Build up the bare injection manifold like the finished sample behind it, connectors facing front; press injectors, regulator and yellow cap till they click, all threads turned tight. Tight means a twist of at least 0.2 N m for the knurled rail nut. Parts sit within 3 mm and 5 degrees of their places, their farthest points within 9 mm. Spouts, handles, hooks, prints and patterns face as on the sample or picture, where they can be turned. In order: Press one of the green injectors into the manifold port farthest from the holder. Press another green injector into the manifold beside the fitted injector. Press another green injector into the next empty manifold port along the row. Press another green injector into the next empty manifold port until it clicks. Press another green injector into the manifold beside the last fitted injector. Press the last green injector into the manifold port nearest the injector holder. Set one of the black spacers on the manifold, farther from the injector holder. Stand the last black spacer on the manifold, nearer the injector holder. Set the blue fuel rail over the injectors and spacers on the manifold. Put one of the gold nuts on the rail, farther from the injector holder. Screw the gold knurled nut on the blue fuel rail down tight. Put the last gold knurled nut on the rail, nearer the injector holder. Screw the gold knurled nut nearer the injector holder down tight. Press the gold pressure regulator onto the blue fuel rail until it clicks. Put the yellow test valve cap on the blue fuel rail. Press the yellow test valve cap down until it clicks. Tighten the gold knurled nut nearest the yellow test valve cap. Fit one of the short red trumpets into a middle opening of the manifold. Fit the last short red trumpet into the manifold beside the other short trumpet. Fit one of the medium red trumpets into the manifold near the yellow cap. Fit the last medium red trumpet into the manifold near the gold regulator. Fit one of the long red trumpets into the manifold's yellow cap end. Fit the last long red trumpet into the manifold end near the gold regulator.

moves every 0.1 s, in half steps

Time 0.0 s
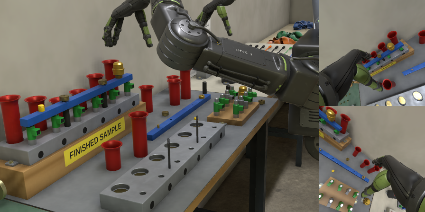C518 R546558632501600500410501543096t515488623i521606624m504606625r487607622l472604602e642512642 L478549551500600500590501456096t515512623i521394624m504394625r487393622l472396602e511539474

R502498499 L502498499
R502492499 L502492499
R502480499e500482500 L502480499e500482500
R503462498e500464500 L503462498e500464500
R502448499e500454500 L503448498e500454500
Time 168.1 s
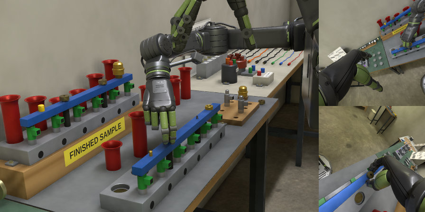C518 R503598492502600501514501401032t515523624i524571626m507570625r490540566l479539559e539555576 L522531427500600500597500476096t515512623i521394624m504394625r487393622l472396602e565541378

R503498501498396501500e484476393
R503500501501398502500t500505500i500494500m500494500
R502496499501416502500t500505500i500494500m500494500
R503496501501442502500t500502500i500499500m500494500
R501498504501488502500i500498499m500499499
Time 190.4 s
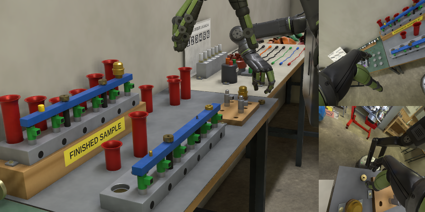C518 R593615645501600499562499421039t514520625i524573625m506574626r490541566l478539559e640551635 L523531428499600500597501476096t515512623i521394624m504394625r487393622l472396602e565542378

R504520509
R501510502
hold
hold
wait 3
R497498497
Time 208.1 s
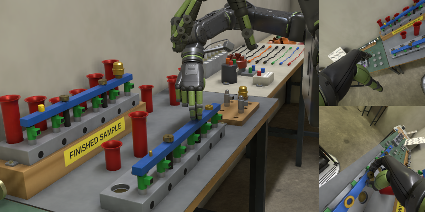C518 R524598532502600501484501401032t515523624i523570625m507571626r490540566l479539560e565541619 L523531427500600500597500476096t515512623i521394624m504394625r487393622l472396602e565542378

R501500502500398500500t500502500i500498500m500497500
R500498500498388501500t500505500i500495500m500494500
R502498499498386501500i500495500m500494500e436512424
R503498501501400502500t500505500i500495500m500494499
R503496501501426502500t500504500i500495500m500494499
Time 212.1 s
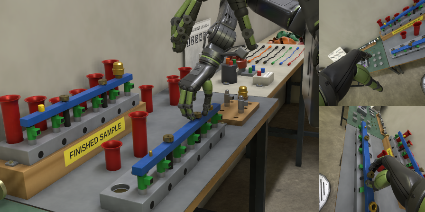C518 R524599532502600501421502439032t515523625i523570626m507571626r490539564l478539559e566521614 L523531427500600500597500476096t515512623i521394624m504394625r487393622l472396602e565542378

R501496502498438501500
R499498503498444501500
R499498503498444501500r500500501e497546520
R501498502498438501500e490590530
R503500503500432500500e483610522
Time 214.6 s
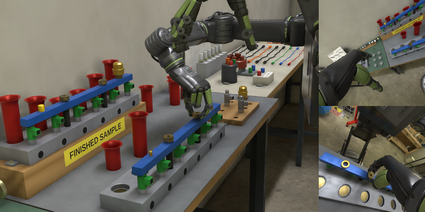C518 R523598532501600501584500446017t515530624i524562625m506563625r490541558l478541552e548549599 L522531427500600500597500476096t515512623i521394624m504394625r487393622l472396602e565541378

R503496503500524500500
R503498503500552500500r500501499l500501499
R503498503500582500500e545490560
R503498503500604500500
R503498503501610502500r499502499
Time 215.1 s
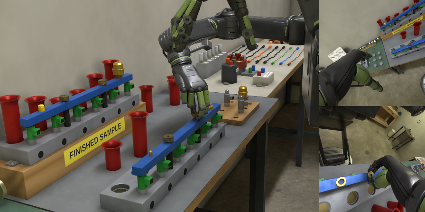C518 R523598532501600501533501406017t514530624i524562625m507563625r490542556l478542551e556548611 L523531427500600500597500476096t515512623i521394624m504394625r487393622l472396602e565541378

R503496503499608503500e559466558
R503496503498596501500e548450539
R503496503498584501500
R503498501498576501500
R503498501498572501500
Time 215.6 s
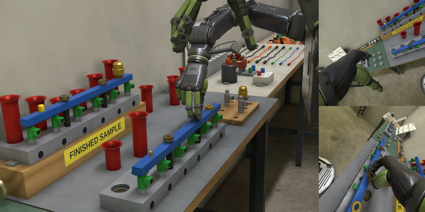C518 R524598532501600500455501411017t514530624i524562625m507563625r490543556l478542550e568538620 L522531427500600500597500476096t515512623i521394624m504394625r487393622l472396602e565541378

R505498502500572500500e504486500
R505498502502570499500e494524500
R505498502502576499500t505522492e480546493
R503498503500588500500
R503498501500596500500
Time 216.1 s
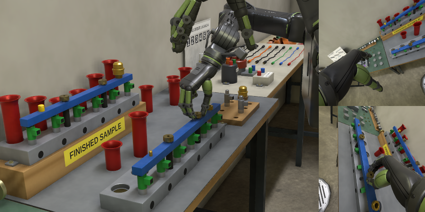C518 R524598532501600499407501463017t516531624i524563625m507563626r490543556l478542550e565542618 L522531427500600500597500476096t515512623i521394624m504394625r487393622l472396602e565542378

R504498500502606499500
R504498500502612499500
R504498499503616501500e425474390
R504498499502616499500e441430382
R502496499502616499500e459416385
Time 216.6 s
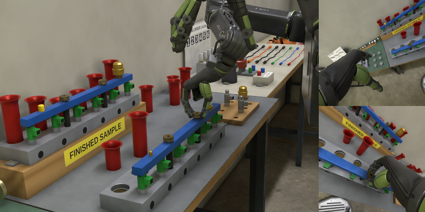C518 R523598532500600499421501561017t516531624i524563625m507563625r490543556l478542550e547535595 L522531427500600500597500476096t515512623i521394624m504394625r487393622l472396602e565541378

R503496501502608499500e476430396
R503496501502586499500e489448423
R501496502500554500500t501514496i498492498m499492497e498462451
R503496501500504500500t500503499i500498499m500498499
R503496501500456500500t500499500i500502500m500502500
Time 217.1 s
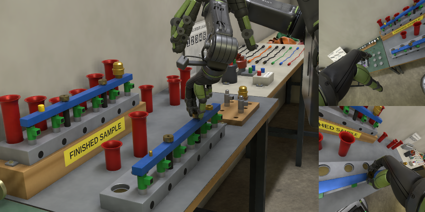C518 R523598532500600501454499589019t516530624i524564625m506564626r490543556l478542550e544523579 L522531427500600500597500476096t515512623i521394624m504394625r487393622l472396602e565541378

R503496501500418500500t500497500i500504500m501504500
R503496501500396500500t500494500i500506500m500507500r500499501l500500501
R503498503500386500500t499494500m500506500r500498504l500498504e543490588
R503498503500384500500t499496500i500503500m500503500l501497504
R503498503500386500500t499499500r500499506l501499503e562508603
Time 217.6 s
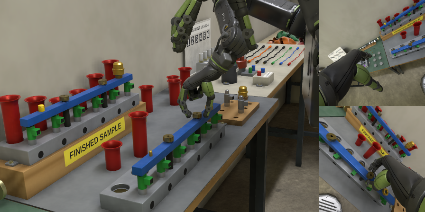C518 R524598532500600501401500512033t516523624i524570625m507571626r490541560l478540554e554521598 L523531427500600500597500476096t515512623i521394624m504394625r487393622l472396602e565541378

R505500502498390501500l501498503
R503498503498400501500r500500504l501498503e561508573
R503498501499410498500l501499503e548492546
R500498500499420498500r500500502e532482522
R500498500498434501500
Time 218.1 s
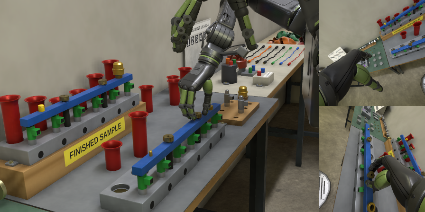C518 R524598532502600501425502434032t515523624i524570625m507571626r490541565l479538558e567521614 L523531427500600500597500476096t515512623i521394624m504394625r487393622l472396602e565542378

R499496503498442501500r500499501l500501501
R500498504498444501500e503522514
R500498504498442501500r500500501e494568524
R501500504500436500500e487602527
R503500503500430500500e479610513
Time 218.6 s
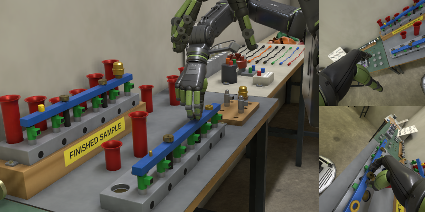C518 R524598532502600500465501406032t515523624i524570625m507571626r490540566l479539559e567532619 L523531427500600500597500476096t515512623i521394624m504394625r487393622l472396602e565542378

R503500503500422500500e473600496
R503500501500408500500
R502498499500396500500t500505500i500495500m500494500
R502498499499390503500e439518432
R503498501499392503500t500505500i500494500m500494500
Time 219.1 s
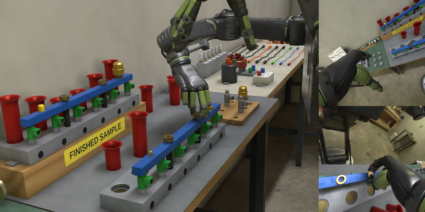C518 R523598532501600500557500418023t515527624i524566626m507566626r490540566l479539559e555549610 L522531427500600500597500476096t515512623i521394624m504394625r487393622l472396602e565542378

R503498501500410500500t500504500i500494500m500494500
R503498501502442499500t500499500i500494500m500499500
R501500504503492501500i500496500
R502500506501540502500t500510498i499496499m499495498r500500499e519494531
R502500506501580502500t501518495i498492497m499490496r500500497l500500497
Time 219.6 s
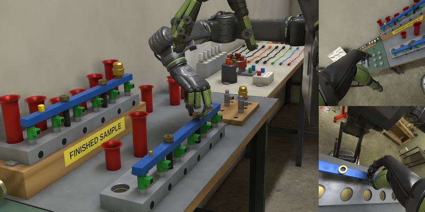C518 R523598532501600501573500431020t515527624i524562626m506563626r490540566l479539559e551550603 L523531427500600500597500476096t515512623i521394624m504394625r487393622l472396602e565541378

R501500504501604502500t503523493i498489496m499488495l501500497e556486572
R503498503500612500500i498488496m500488495r500500497
R503498503500610500500t503521493r500500497l501501498e559462558
R503498501498592501500l501500498e547436537
R503498501498578501500r500500497l500500498e534412515
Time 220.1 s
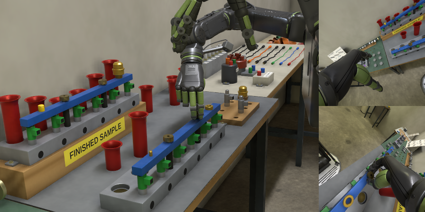C518 R524598532501600500482501402017t514530624i525561626m507563625r490540561l479540555e565541618 L523531427500600500597500476096t515512623i521394624m504394625r487393622l472396602e565542378

R503498503498570501500e525404499
R503496503500566500500i497489496m499488495r500501497l500500498
R503496501500560500500e510430481
R505498502501558502500
R505498502501558502500t503521493r500501498l500501499
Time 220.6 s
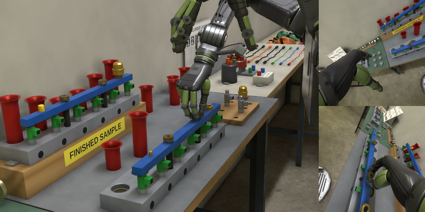C518 R524599532501600500435501424017t515530624i524562626m506563626r490541558l479539553e568521616 L522531427500600500597500476096t515512623i521394624m504394625r487393622l472396602e565542378

R505498502500564500500
R503498503500574500500
R503498501500582500500i498487495r499501499l500501499e459502462
R503498501500594500500e447488435
R504498500500606500500
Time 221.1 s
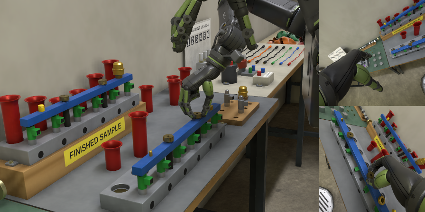C518 R523598532500600500400500494017t515530624i524562625m506563625r490542556l478541551e560521607 L523531427500600500597500476096t515512623i521394624m504394625r487393622l472396602e565541378

R503498501500614500500e434488399
R503498501500616500500
R503498501500616500500e450502399
R503498501500614500500t502518494i498490497m500490496
R503496501500596500500t501508498i499496499m500496498
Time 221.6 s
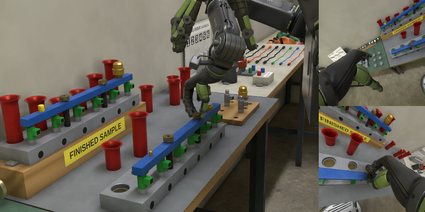C518 R523598532499600500437500578017t515530624i524562625m506562625r489542556l478541551e546521583 L522531427500600500597500476096t515512623i521394624m504394625r487393622l472396602e565541378

R503496501499572498500t500499500i500501500m500501500
R503498501499540498500t500497500i500503500m500502500
R504498500500514500500t500496500i500504500m500504500
Rt500494500i500507500m500507500r500500503l500500502
R503498501500500500500t500496500r500499504l500499503
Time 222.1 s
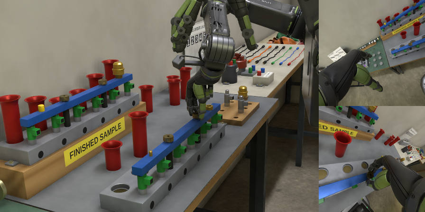C518 R523598532500600500467500594030t515524624i524569626m506569626r489542558l478541552e544523578 L523531427500600500597500476096t515512623i521394624m504394625r487393622l472396602e565541378

Rt500498500m500503500r501497504l501498506
R501498502500498500500i499501500r500499505
R501500502500480500500r500499505l500500503e505490502
R501498504500458500500t500501500r500500504l500500502
R503498503500428500500
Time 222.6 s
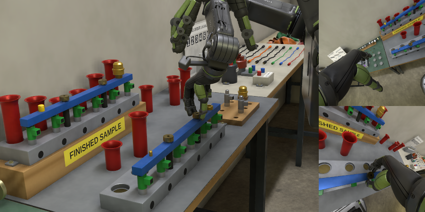C518 R523598532500600501448500585033t515523624i523571626m506571626r490540565l478540558e545522579 L522531427500600500597500476096t515512623i521394624m504394625r487393622l472396602e565541378

R503498503498402501500l501500501
R503498503498390501500r500500501l501500501e539488582
R503498503500386500500
R505498502500384500500e558504598
R504498500498386501500
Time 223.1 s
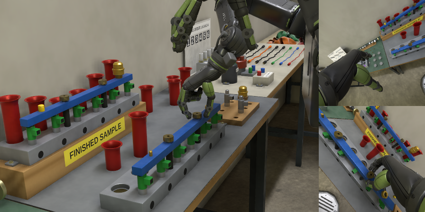C518 R524599532501600500400501499032t515523624i523571626m506571626r490540566l479539559e556520601 L523531427500600500597500476096t515512623i521394624m504394625r487393622l472396602e565541378

R503496501498396501500e562512581
R501498504500408500500e552500555
R501498502498418501500e539482528
R501498502498430501500
R499496503498440501500
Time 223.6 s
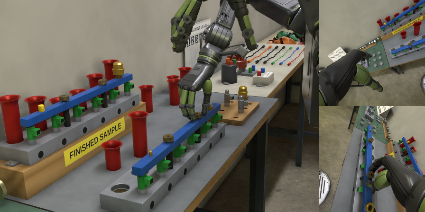C518 R524599532501600501429501429032t515523624i523571626m506571626r490540566l479539559e568519614 L523531427500600500597500476096t515512623i521394624m504394625r487393622l472396602e565542378

R499496503498446501500e505516513
R499498503498446501500e498558527
R501500504500438500500e491594532
R503500503500432500500e482610520
R503498501500428500500e476608505
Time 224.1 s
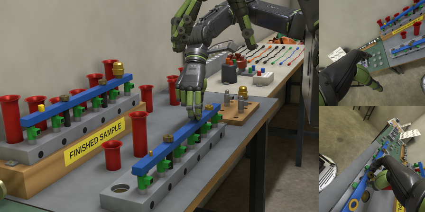C518 R524598532502600500477501403032t515524624i523571626m506571626r490540566l479539559e567535619 L523531427500600500597500476096t515512623i521394624m504394625r487393622l472396602e565542378

R503500501500414500500e462596480
R503500501500398500500t500502500i500497500m500497500
R500498500498386501500t500505500i500494500m500494500
R502498499499386503500i500494500m500494500e436514424
R503498501501402502500t500504500i500494500m500494500
